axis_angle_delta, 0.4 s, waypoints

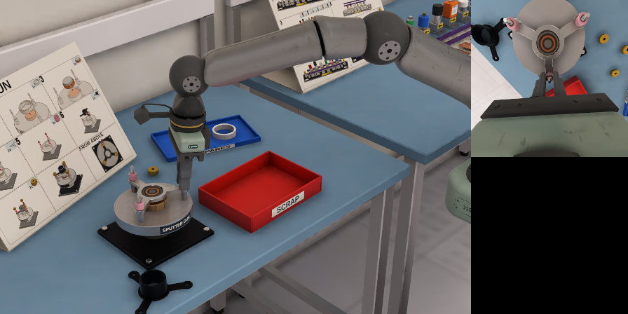R 642 -366 980, 10 -5 -99, -46 -89 0, 14. Base. Camera 1445 669 1810, -58 -63 -51, -73 68 -2

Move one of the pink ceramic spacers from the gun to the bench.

position: 0.0 0.0 2.0; gripper: 0.0
base: 0.0 0.0 0.0
